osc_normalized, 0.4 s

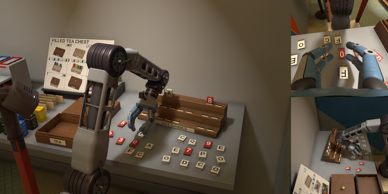R 624 -69 852, -75 15 -65, 16 99 4, 33, tips 18 -25 147, 18 25 147, -18 25 147, -18 -25 147. Base. Camera -333 -499 1510, 83 34 -44, 35 -94 -6

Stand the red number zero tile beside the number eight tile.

[-0.032, 0.062, -0.132, -0.029, 0.258, 0.067, 0.47, 0.000, 0.000, 0.000, 0.000, 0.000, 0.000, 0.000, 0.000, 0.000, 0.000, 0.000, 0.000, 0.000, 0.000, 0.000]
